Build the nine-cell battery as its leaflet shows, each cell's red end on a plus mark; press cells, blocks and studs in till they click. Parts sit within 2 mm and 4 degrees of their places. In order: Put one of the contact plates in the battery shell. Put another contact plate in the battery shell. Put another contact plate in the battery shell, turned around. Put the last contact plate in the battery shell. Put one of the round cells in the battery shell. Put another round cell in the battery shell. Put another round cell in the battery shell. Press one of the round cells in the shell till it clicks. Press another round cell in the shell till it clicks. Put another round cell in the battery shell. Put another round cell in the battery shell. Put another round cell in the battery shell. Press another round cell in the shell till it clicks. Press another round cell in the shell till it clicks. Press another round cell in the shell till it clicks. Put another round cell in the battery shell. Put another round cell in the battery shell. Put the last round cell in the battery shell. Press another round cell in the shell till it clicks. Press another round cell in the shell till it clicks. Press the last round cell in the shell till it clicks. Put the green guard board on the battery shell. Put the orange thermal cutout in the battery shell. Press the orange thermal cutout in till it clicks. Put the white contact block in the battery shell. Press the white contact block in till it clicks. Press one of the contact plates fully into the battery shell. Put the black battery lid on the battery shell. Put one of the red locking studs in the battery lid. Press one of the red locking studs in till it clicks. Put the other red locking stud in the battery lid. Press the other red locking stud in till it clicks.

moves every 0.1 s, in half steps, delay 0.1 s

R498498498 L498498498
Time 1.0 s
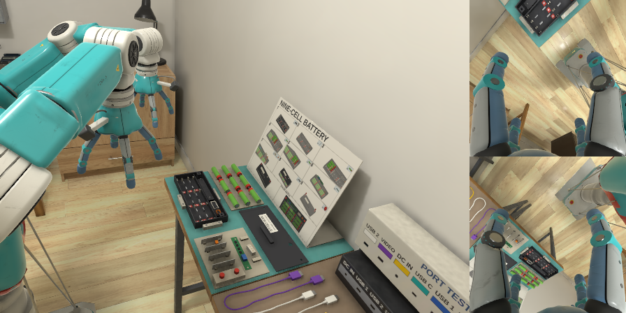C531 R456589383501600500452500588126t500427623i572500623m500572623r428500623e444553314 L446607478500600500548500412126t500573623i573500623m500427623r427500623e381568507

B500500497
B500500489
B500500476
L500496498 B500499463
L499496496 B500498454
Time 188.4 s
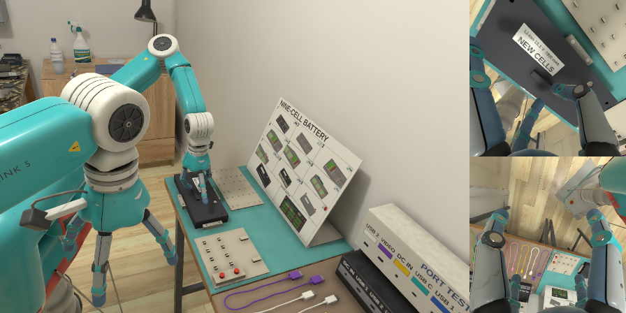C531 R472589328501600500505500600126t500427623i572500623m500572623r428500623e425553275 L487654455500600500591500541021t500517623i596500608m500483623r406500610e453571511

Lt500536505m500464505r497500498
Lt500546500m500452500
Lt500537495m500460495r498500498
Lt500522494
hold
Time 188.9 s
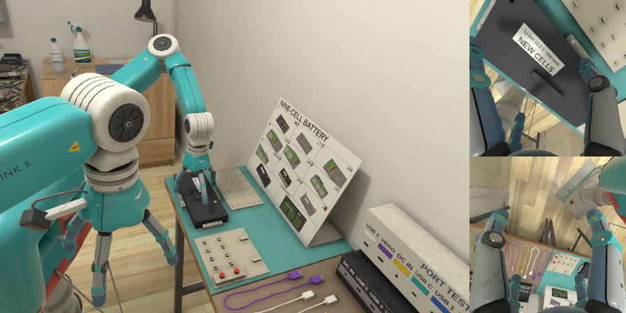C531 R472589328501600500505500600126t500427623i572500623m500572623r428500623e425553275 L487655455500600500591500541124t500569624i596500608m500432624r404500608e453571511

Lt500504499m500495499
hold
L502496498t500495501m500505500
L508488480t500487500m500513500
L518482459500502500500
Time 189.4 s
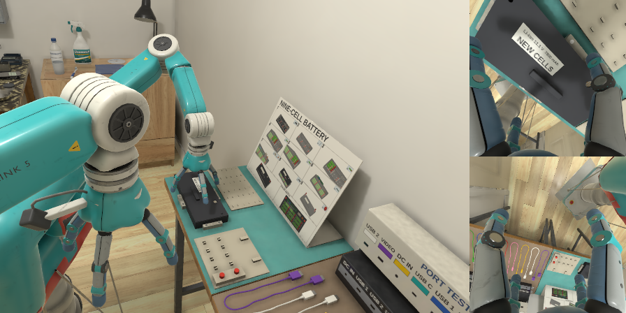C531 R472589328501600500505500600126t500427623i572500623m500572623r428500623e425553275 L488654454500600500591500541119t500567624i596500608m500434624r403500608e454570510

L532484433500510500500t500491499m500510499
L543492415500518500500t500494500m500511500e558490420
L546498404500524500500t500495500m500512500
L546498400500530500500t500495500m500512500
L546498402500532500500t500494500m500512498
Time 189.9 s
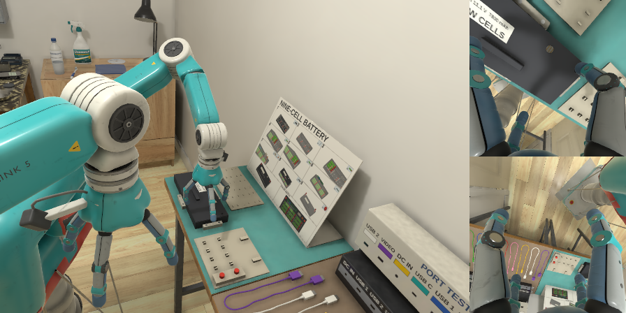C531 R472589328501600500505500600126t500427623i572500623m500572623r428500623e425553275 L499652431499600501597500523090t500554623i596500608m500451623r403500608e468569489

L546498402498532498500t500493500m500512494
L546498402498534498500t500492500m500512491
L546500404500534498500t500492499m500512490
L546508404500530498500t500492497m500511494
L545516406500528500500t500491494m500511497
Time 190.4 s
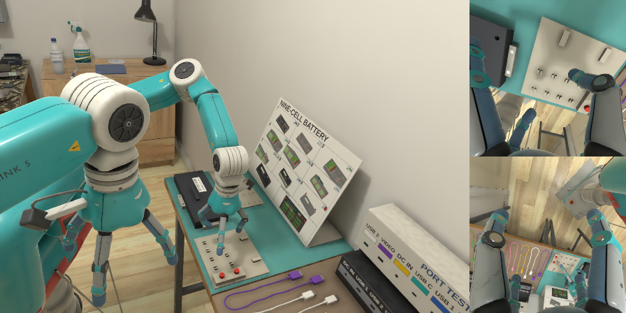C531 R472589328501600500505500600126t500427623i572500623m500572623r428500623e425553275 L511652407500600500600500495062t500544623i596500608m500469613r403500608e478576470

L541526415500522500500t500489491m500510499
L535532427500514498500t500488491m500506499
L527528445498508498500t500490494m500506500
L517518464t500493497m500505500
L508508482500500498500t500495499
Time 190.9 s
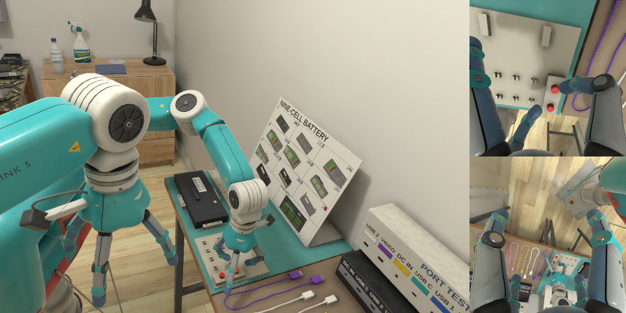C531 R472589328501600500505500600126t500427623i572500623m500572623r428500623e425553275 L521660386499600500598501480031t500526611i596500608m500481612r403500608e482591445

Lt500495500
Lt500493500
hold
Lt500498500
Lt500499499i499500501m500504498r501500501
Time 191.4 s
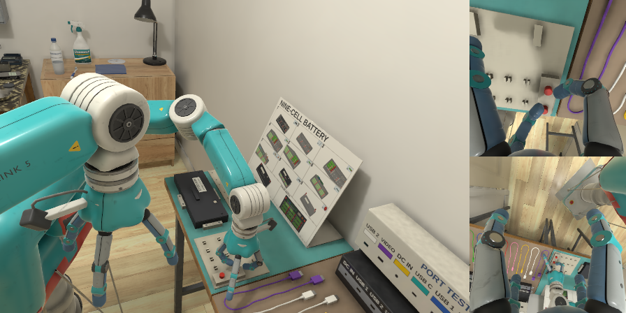C531 R472589328501600500505500600126t500427623i572500623m500572623r428500623e425553275 L521661386500600500598500480022t500518611i596500608m500483611r403500608e482591444

L498496500t500498500i501500500m500499500r501500500
L498494500m500499500r501500500
Lr499500500
Lr499500500
hold
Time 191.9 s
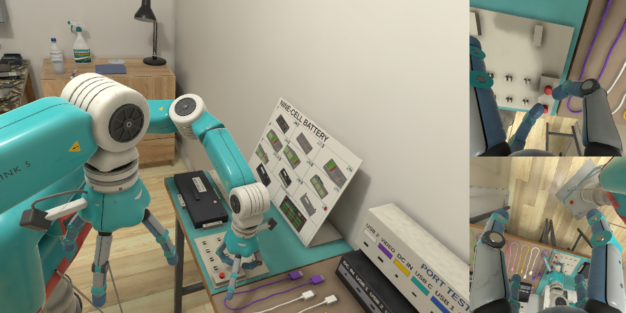C531 R472589328501600500505500600126t500427623i572500623m500572623r428500623e425553275 L521660386500600500598500480020t500517611i597500608m500483611r403500608e482591444

hold
L500514498
L500528498
L498528500
L498518500
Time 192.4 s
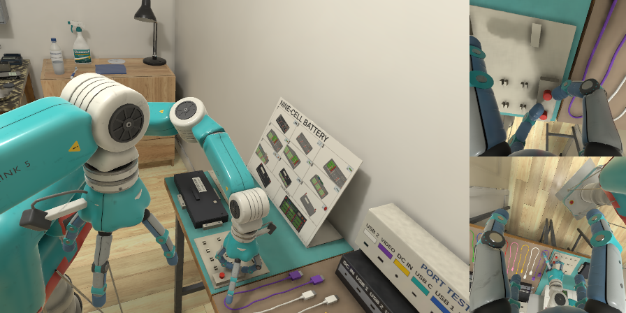C531 R472589328501600500505500600126t500427623i572500623m500572623r428500623e425553275 L522665386500600500598500480020t500516611i597500608m500483611r404500609e482593444

L498508500
hold
hold
hold
Lt500495500m500505500
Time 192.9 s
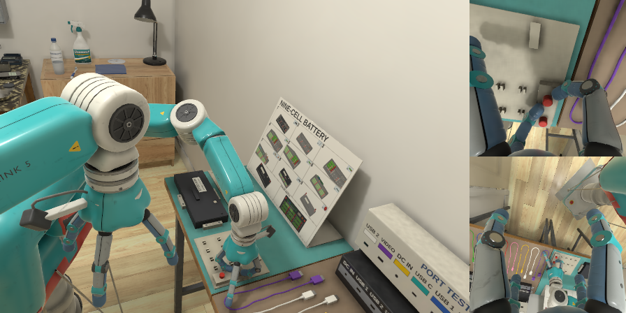C531 R472589328501600500505500600126t500427623i572500623m500572623r428500623e425553275 L522667386500600500598500480020t500516611i597500608m500483611r404500609e483594443

hold
Lt500495500m500505500
Lt500496500m500505500
Lt500498498i499500501m500503497
Lt500497496i496500504m500507494r503500502
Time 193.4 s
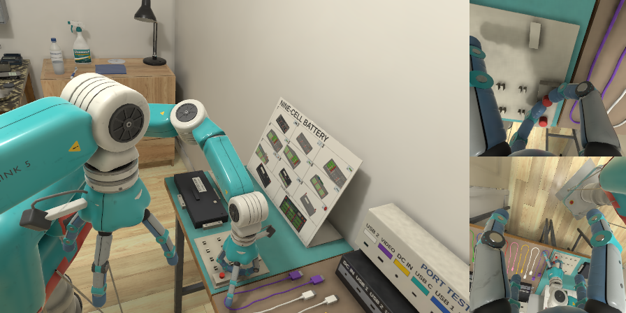C531 R472589328501600500505500600126t500427623i572500623m500572623r428500623e425553275 L522667386500600500598500480010t500511612i597500608m500488612r404500609e483594443

Lt500495495i495500504m500509493r506500505
Li495500504m500508495
Lt500495497i495500504r505500504
L498494500i495500504r505500504
L498488500i495500504r506500504
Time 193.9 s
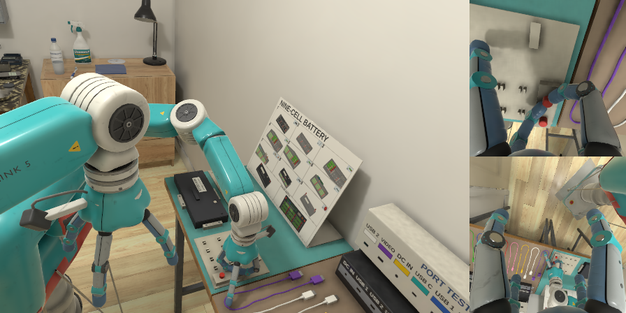C531 R472589328501600500505500600126t500427623i572500623m500572623r428500623e425553275 L522666386500600500598500480009t500511610i589500614m500489610r411500615e483594443

L498478500i494500504m500508495r505500504
L497466507
L494452520r503500502
L488456546i497500502r501500501e495454550
L480474578
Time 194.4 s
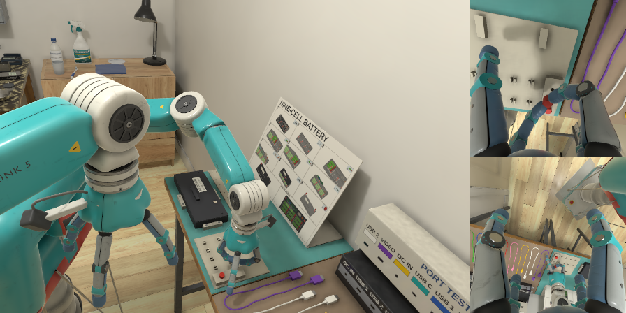C531 R472589328501600500505500600126t500427623i572500623m500572623r428500623e425553275 L520658391500600500598500480009t500511610i583500618m500489610r417500619e482587449

L476488597
L475494602r499500499
L475496602i501500499
L475496602
L476498597i500500499r502500501
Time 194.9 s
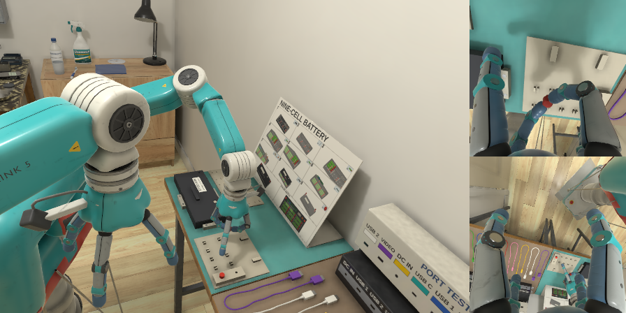C531 R472589328501600500505500600126t500427623i572500623m500572623r428500623e425553275 L514657418500600500598500480009t500511610i582500619m500489610r416500618e478579476

L479500589i498500501r504500502
L481504572i496500502e474490559
L485506552i495500502r504500502
L490504531
L497502513i497500501r503500502
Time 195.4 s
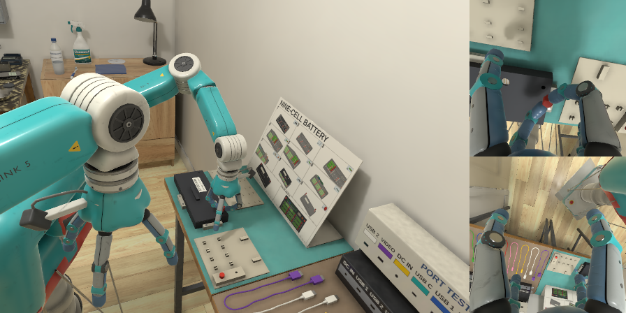C531 R472589328501600500505500600126t500427623i572500623m500572623r428500623e425553275 L510658435500600500598500480009t500511610i577500621m500489610r421500620e472578491

hold
hold
Lr500500499
L498502500500498500500
L498508500
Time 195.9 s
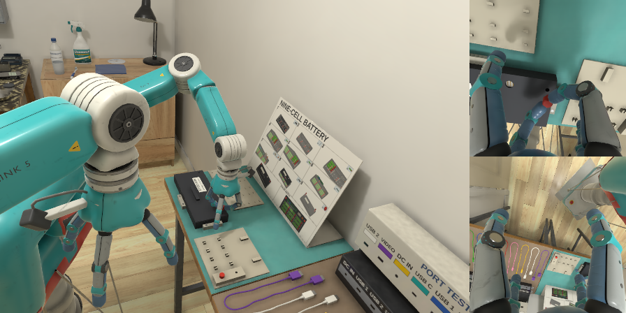C531 R472589328501600500505500600126t500427623i572500623m500572623r428500623e425553275 L510659435500600500598500481009t500511610i576500622m500489610r423500621e472578491

L498512500r502500501
L498510500
L500506500
L500504500
L498506500
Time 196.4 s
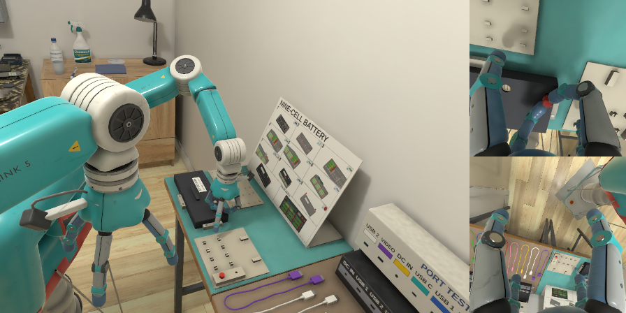C531 R472589328501600500505500600126t500427623i572500623m500572623r428500623e425553275 L510662436500600500598500481009t500511610i576500622m500489610r424500622e473579490

L498506500
L498504500
hold
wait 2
Lt500497499m500504498
Lt500499500m500501500
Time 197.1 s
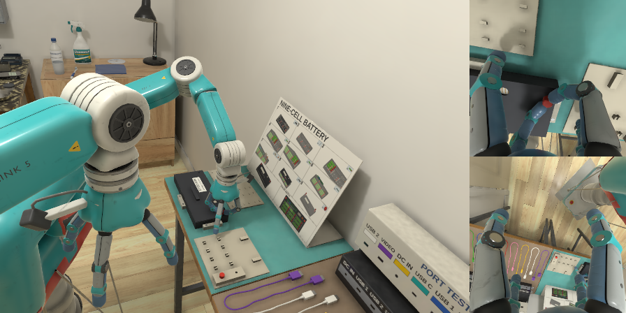C531 R472589328501600500505500600126t500427623i572500623m500572623r428500623e425553275 L510663436500600500598500481009t500511610i576500622m500489610r425500622e474580490

Lt500502500m500499500
Lt500503499m500497499
Lt500503499m500497499
hold
Lt500502501i509500496m500498501r491500496
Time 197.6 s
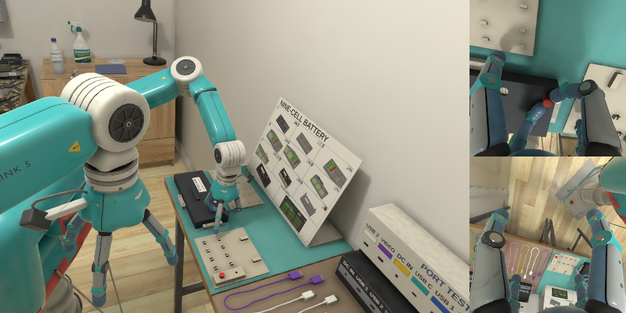C531 R472589328501600500505500600126t500427623i572500623m500572623r428500623e425553275 L510663436500600500598500481015t500514610i576500622m500486610r425500622e474580490

Li512500494r487500493
L500494500i511500493m500499501r486500491
L500492500i510500493r489500492
L498486500t500501500i510500493r492500494
L498480500r494500495
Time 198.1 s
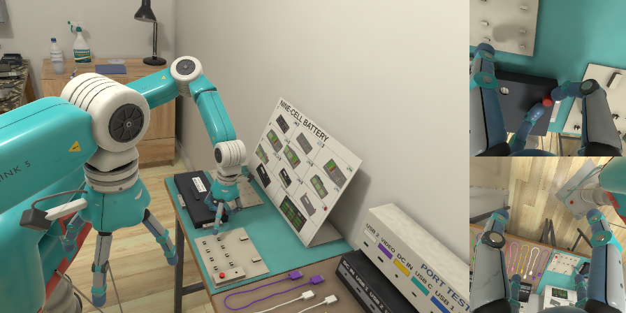C531 R472589328501600500505500600126t500427623i572500623m500572623r428500623e425553275 L510663436500600500598500481018t500516611i590500613m500485611r408500613e473580490

L498482498i504500497
hold
L498496500r498500498
hold
hold
Lt500495500m500505500r499500499
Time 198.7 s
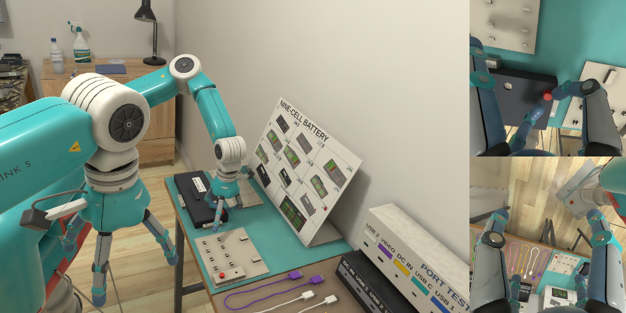C531 R472589328501600500505500600126t500427623i572500623m500572623r428500623e425553275 L510660436500600500598500481019t500516611i596500609m500485611r405500610e473579491

hold
L498496500t500495500m500505500
Lt500496500m500505500r498500498
Lt500496500m500505500
Lt500496500m500505500
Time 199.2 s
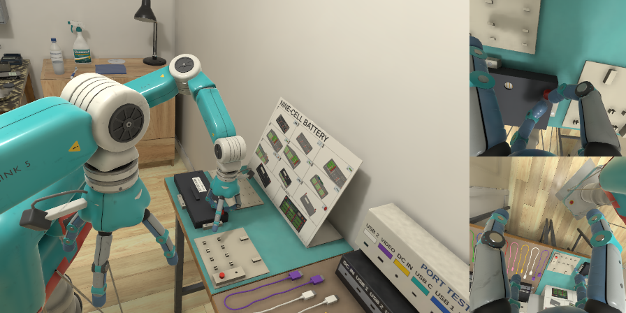C531 R472589328501600500505500600126t500427623i572500623m500572623r428500623e425553275 L510660436500600500598500481004t500509611i596500609m500491611r406500610e473579491

Lt500495500m500505500
Lt500495500m500504500
Lt500498498m500504497r498500498
L500500500t500496496i496500504m500508494r502500502
Lt500498498i495500504m500505497r503500503
L498500500i495500504
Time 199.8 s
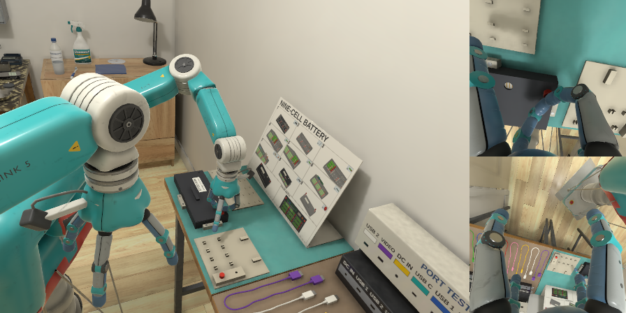C531 R472589328501600500505500600126t500427623i572500623m500572623r428500623e425553275 L510660436500600500598500481000t500505610i594500610m500496611r407500612e473579491

L498508500i496500503
L498524500i496500503
L498524498
L498522500t500492494m500513490
L498510500t500485488i497500502m500522480r501500501
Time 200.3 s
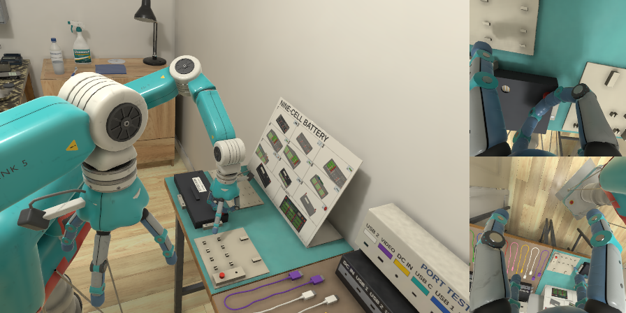C531 R471588328501600500505500600126t500427623i572500623m500572623r428500623e425553275 L510662436501600500598499481000t500505609i589500615m500496610r409500613e473580491

L498490500t500482484i496500503m500526473r503500502
L498482500t500483485i495500503m500525474r504500503
L498484500t500483483i495500503m500525472r504500503
Lr505500503
Li496500502r503500502
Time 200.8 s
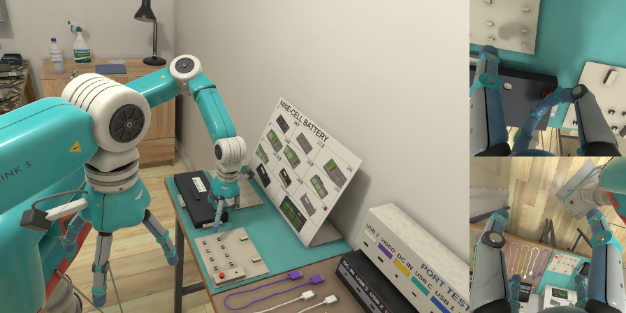C531 R472589328501600500505500600126t500427623i572500623m500572623r428500623e425553275 L510660436500600500598500481000t500504610i582500619m500497610r413500616e473579491

Lr502500501
L498490490t500485485i499500500m500523475r499500499
L500478471t500495493i507500496m500510488r494500496
L502478442t500509500i511500493m500493499r491500493
L504488415500496500500t500514502i513500491m500485502r491500493e523494429
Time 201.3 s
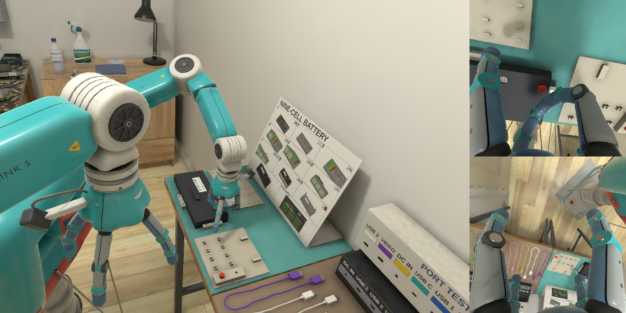C531 R472589328501600500505500600126t500427623i572500623m500572623r428500623e425553275 L510657429500600500598500481000t500506609i585500617m500496608r410500614e474578486

L502496399500494500500t500512502i510500492m500486503r496500497
L503496393500494498500i507500494
L503498391500494498500t500502500r497500497
L503498391500494500500m500499500r496500497
L504502395500496500500
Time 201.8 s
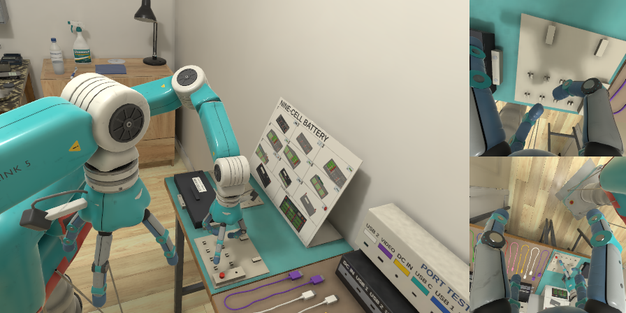C531 R472589328501600500505500600126t500427623i572500623m500572623r428500623e425552275 L512657400500600500599500487022t500518611i596500609m500483611r406500610e480580461

L504508405500496500500t500499500m500501500
L502514424
L501514447
L499510467
hold
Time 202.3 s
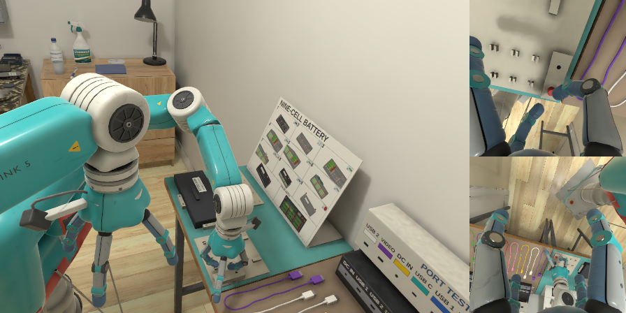C531 R472589328501600500505500600126t500427623i572500623m500572623r428500623e425552275 L512660382500600501599501489020t500517611i596500608m500483611r404500609e481587443

hold
hold
L500514500
L500528498
L498528500
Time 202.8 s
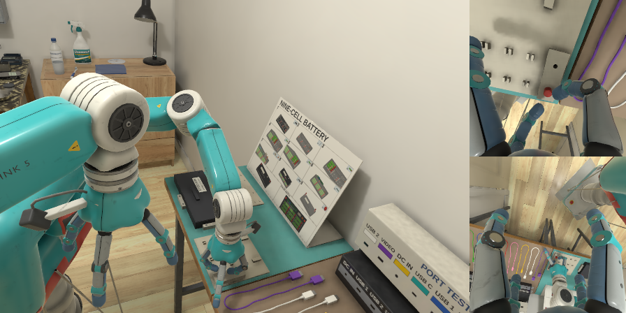C531 R472589328501600500505500600126t500427623i572500623m500572623r428500623e425552275 L512663381500600500599500488020t500517611i596500608m500483611r404500609e481588443

L498518500
hold
hold
hold
Lt500495500m500505500
hold
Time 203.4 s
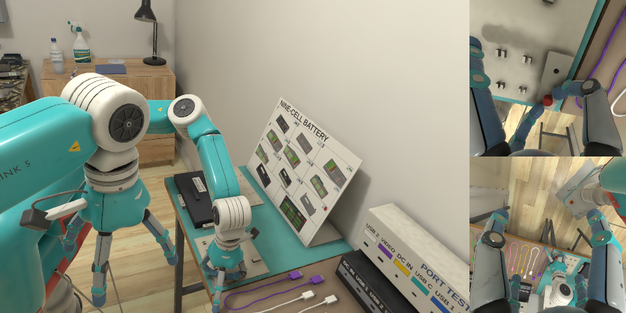C531 R472589328501600500505500600126t500427623i572500623m500572623r428500623e425552275 L512667381500600501599500488018t500516611i596500608m500484611r404500609e481590442

Lt500496500m500505500
Lt500496500m500505500
Lt500499499m500503498
Lt500497497i498500502m500506495r503500502
Lt500495496i496500503m500509493r505500504
Lt500495496i495500504r505500504
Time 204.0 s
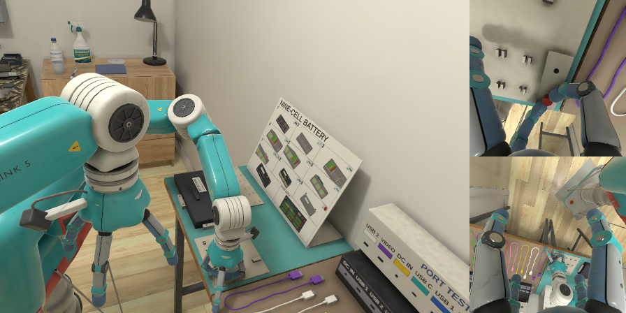C531 R472589328501600500505500600126t500427623i572500623m500572623r428500623e425552275 L512667381500600500599500488009t500512610i595500609m500489610r406500610e481590442

Lt500494497i495500504r505500504
L498496500i495500504r505500504
L500488500i495500504r506500504
L500478500i494500504r506500504
L498466509i494500504r506500504
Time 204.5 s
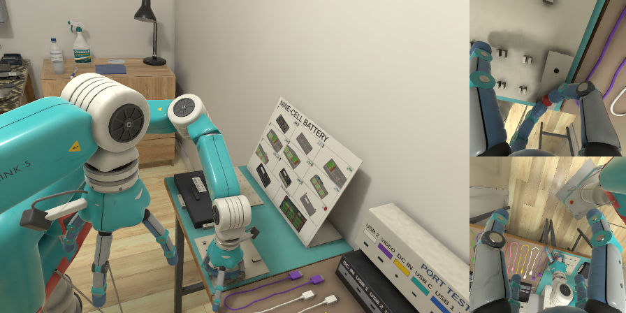C531 R472589328501600500505500600126t500427623i572500623m500572623r428500623e425552275 L513665381500600501599500488009t500511611i588500615m500489611r414500616e481589443

L493454522t500495496i494500503r506500503
L488456548500494500500i494500503r506500503
L480472576500484500500i494500503e494454573
L476490595500476500500r505500502e488454587
L473494602500470500500
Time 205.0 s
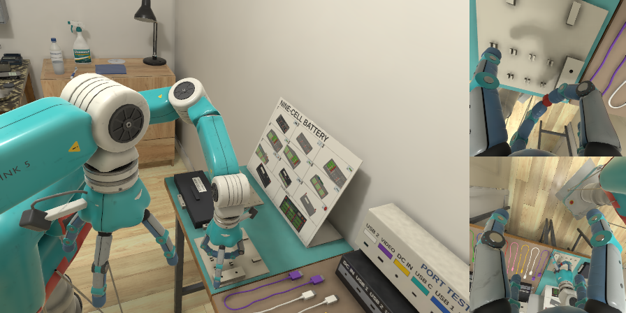C531 R472589328501600500505500600126t500427623i572500623m500572623r428500623e425553275 L510657391500600500600500494009t500511610i580500619m500489610r421500620e480581453

L473496602500466500500i497500502
L475498600500462500500
L475498602500460500500
L475496602502458500500
L473496600502458502500
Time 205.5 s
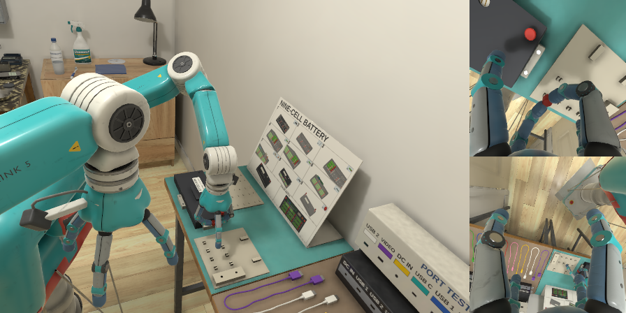C531 R472589328501600500505500600126t500427623i572500623m500572623r428500623e425553275 L503657422501600500595499531009t500511610i576500622m500489610r425500622e472571482

L475496600500458502500
L475498602500458500500
L475496600502458500500e446490573
L475496600502458500500
L475496600500462500500e439518585
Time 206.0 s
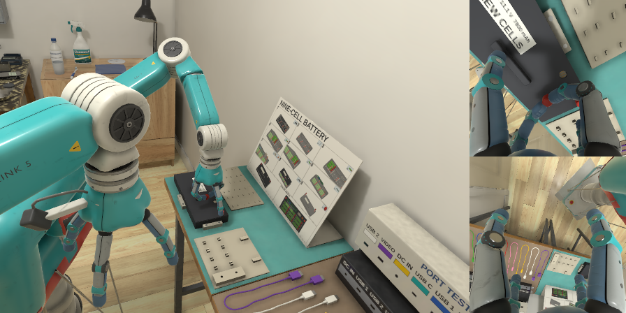C531 R472589328501600500505500600126t500427623i572500623m500572623r428500623e425553275 L496657449501600500576500566009t500511610i576500622m500489610r425500622e458569504

L475498602500466502500e435532588
L475498602500468502500e430540583
L476498595502474500500e430538571
L478500585502484500500e434532555
L482504569502492500500e447530540
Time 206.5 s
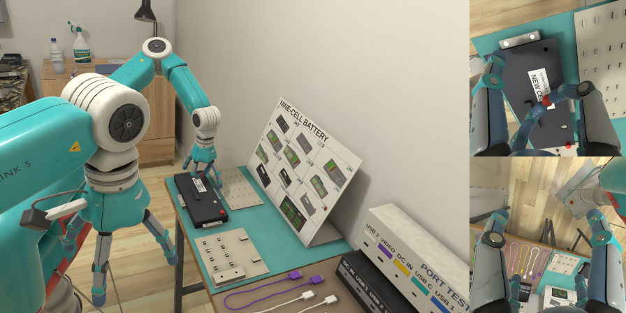C531 R472589328501600500505500600126t500427623i572500623m500572623r428500623e425553275 L490657476500600500553500585009t500511610i576500622m500489610r425500622e440578525

L488508550e463526529
L492506530
hold
hold
hold
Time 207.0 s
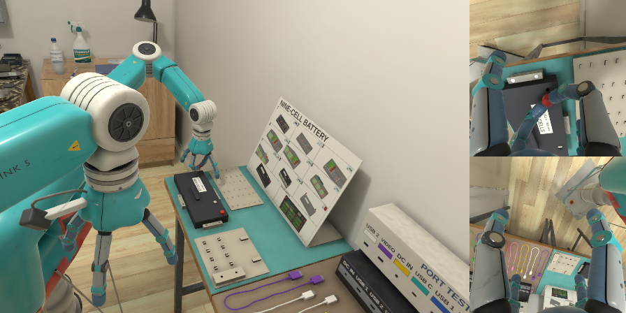C531 R472589328501600500505500600126t500427623i572500623m500572623r428500623e425553275 L488659486500600500552500586009t500511610i576500622m500489610r425500622e434582529

hold
L500506500
L500512500
L498512500
L498508500
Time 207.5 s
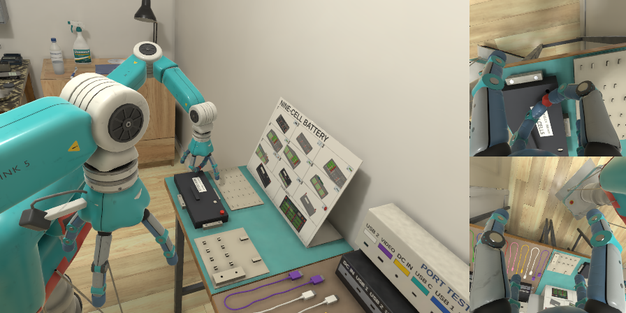C531 R472589328501600500505500600126t500427623i572500623m500572623r428500623e425553275 L488660486500600500552500586009t500511610i576500622m500489610r425500622e435582529

L498506500
L500506500
L500506500
L498504500
hold
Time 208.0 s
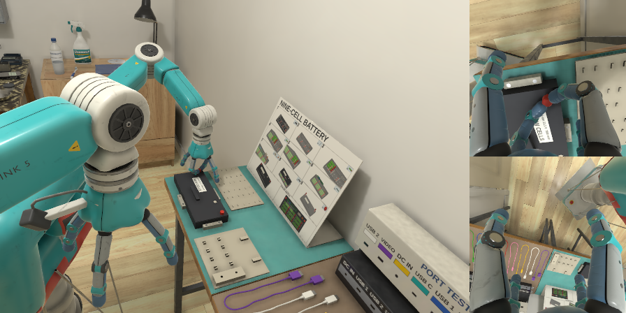C531 R472589328501600500505500600126t500427623i572500623m500572623r428500623e425553275 L488663486500600501552499586009t500511610i576500622m500489610r425500622e436583528

hold
L500498500
hold
Lt500496497m500506496
Lt500499499m500502499
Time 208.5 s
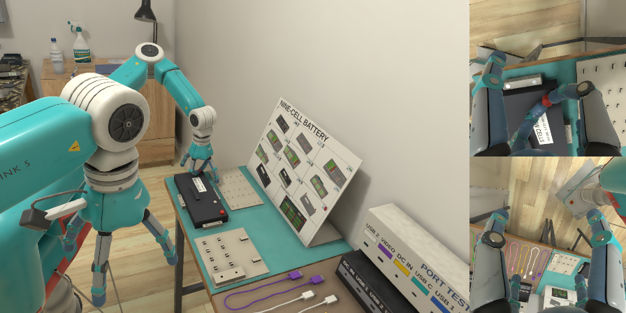C531 R472589328501600500505500600126t500427623i572500623m500572623r428500623e425553275 L488663486500600500552499586009t500511610i576500622m500489611r425500622e436583528

Lt500501500m500499500
Lt500502500m500498500
Lt500503500m500497500
Lt500503500
Li505500498m500497500r495500498
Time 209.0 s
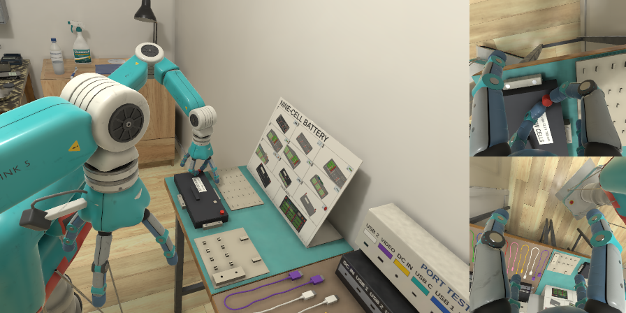C531 R472589328501600500505500600126t500427623i572500623m500572623r428500623e425553275 L488663486500600500552499586015t500514611i576500622m500486611r425500622e436583528

Li512500493r489500494
Li514500491r485500491
L498494500i513500491r486500491
L498490500i510500493r490500493
L498482498i506500495r494500496
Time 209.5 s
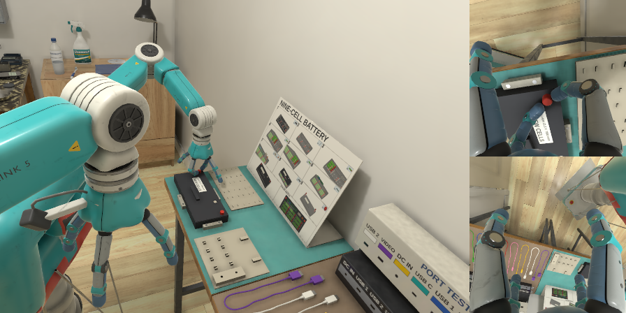C531 R472589328501600500505500600126t500427623i572500623m500572623r428500623e425553275 L488663486500600500552499586018t500515611i593500612m500484611r408500612e435583529

L498480498i503500497r496500497
L498486500i501500499
Li502500498
Li502500498
Li503500497
Lt500497500m500504500
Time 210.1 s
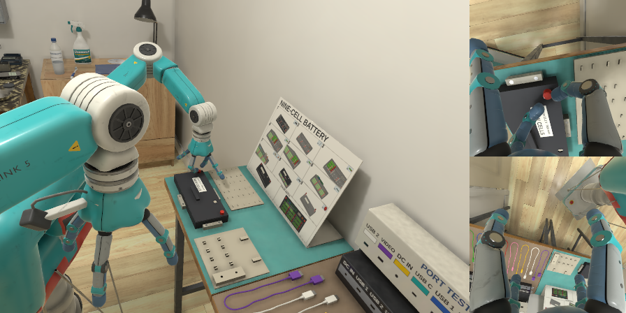C531 R472589328501600500505500600126t500427623i572500623m500572623r428500623e425553275 L488660486500600500552499586018t500515611i593500612m500484611r404500608e435583529

Lt500496500m500505500
Lt500496500
L498498500t500496501m500505500
L498500500t500496500m500505500
Lt500496500m500505500
L498502500t500495500m500505500
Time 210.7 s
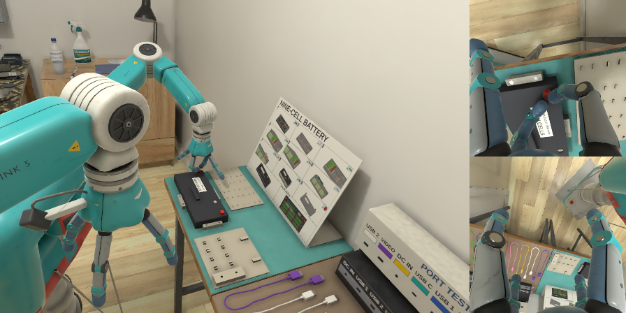C531 R472589328501600500505500600126t500427623i572500623m500572623r428500623e425553275 L488660486500600500552499586006t500509611i593500612m500491611r404500608e435583529

L498516500t500495500m500505500
L498528500t500499499m500503498
L498522500t500493494i502500498m500512490r502500502
L498516502t500487489i499500500m500520482r504500504
L498498502t500483486i497500502m500524476r506500505
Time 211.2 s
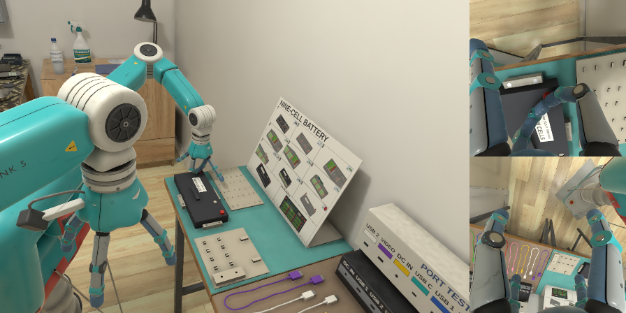C531 R471589328501600500505500600126t500427623i572500623m500572623r428500623e425552275 L488663486501600500552499586000t500504608i592500612m500496608r405500609e435583529

L498480502i496500503r506500505
L498480502t500484485i497500502m500524475r505500504
Lt500484484m500524473r505500504
Li499500500r504500503
L500496500i501500499r503500502
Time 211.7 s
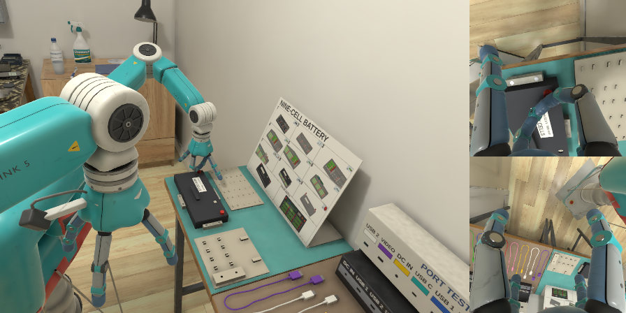C531 R471589328501600500505500600126t500427623i572500623m500572623r428500623e425553275 L487660486500600500552499586000t500504610i584500618m500496610r412500615e434583529

hold
Lr501500501
Li502500499r501500501
L498482500t500490488i505500496m500519480r499500500
L498462500t500505497i511500492m500499494r496500497
